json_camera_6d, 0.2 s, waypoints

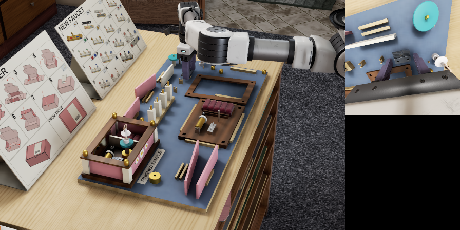R 58 -153 2002, 2 82 57, 35 -54 77, 57. Base. Camera 1060, -2 -82 -57
{"arm": {"position": [0.058, -0.153, 2.002], "rotation": [-0.936, -0.181, 0.302, 0.351, -0.539, 0.766], "gripper": 0.057}, "base": [0.000, 0.000, 0.000]}

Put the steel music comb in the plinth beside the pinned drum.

{"arm": {"position": [0.057, -0.150, 2.004], "rotation": [-0.936, -0.181, 0.301, 0.351, -0.539, 0.766], "gripper": 0.057}, "base": [0.000, 0.000, 0.000]}
